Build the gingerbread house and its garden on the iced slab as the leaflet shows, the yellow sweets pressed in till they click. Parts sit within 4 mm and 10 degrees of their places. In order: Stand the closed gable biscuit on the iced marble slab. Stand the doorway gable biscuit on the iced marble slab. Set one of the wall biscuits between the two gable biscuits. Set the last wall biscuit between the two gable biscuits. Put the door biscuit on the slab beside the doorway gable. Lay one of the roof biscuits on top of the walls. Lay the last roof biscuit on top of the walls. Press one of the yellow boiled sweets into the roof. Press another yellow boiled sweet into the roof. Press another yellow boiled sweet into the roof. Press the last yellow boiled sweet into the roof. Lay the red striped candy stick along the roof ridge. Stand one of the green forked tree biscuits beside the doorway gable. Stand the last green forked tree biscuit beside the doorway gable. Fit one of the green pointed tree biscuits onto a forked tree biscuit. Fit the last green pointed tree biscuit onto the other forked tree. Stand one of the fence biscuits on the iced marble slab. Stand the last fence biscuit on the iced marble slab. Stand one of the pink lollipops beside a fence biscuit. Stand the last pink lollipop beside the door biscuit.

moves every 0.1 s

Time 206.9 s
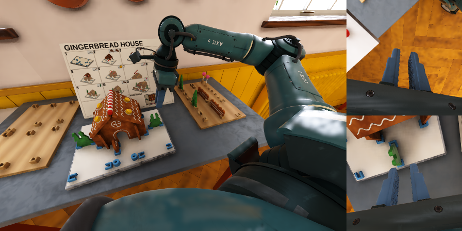C543 R486563335477597495477500597019e572525337 L376521244500600500580500440015e387500178 E468543

R510495527500518500500
R510496527500518500500
R510497527501518500500
R510498527501518500500
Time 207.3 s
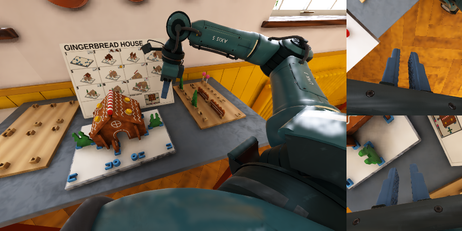C543 R491561346476597502505499600019e576526335 L376521244500600500580500440015e388500178 E468543

R510498528500518500500e506497497
R510498528500518500500
R510497527501518500500
R511498527501518500500
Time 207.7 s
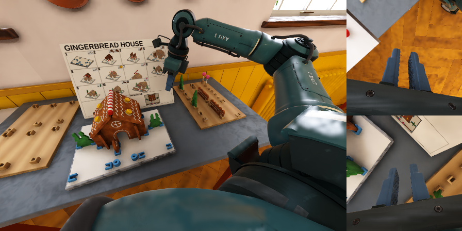C543 R495560359477597508532500595019e578525334 L375521244500600500580500440015e387500178 E468543

R511498527501518500500
R511498527501518500500
R510498528500518500500
R510498527500517500500
